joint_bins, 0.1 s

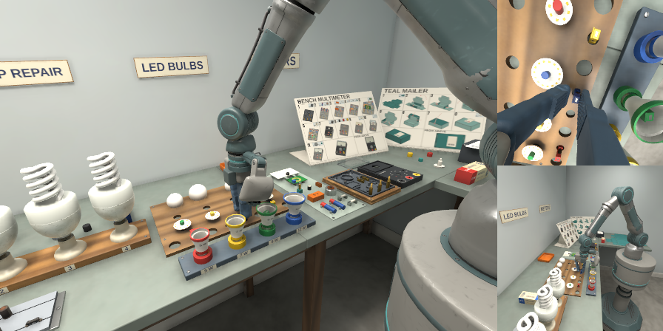R joints -31 34 112 0 33 -58, 463 257 26, 0 0 -100, -100 1 0, 18. Torso joints 136. Base. Camera -42 502 385, 82 -43 -37, -48 -87 -6

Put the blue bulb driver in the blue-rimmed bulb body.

128 129 127 128 129 128 24 128 128 128 128
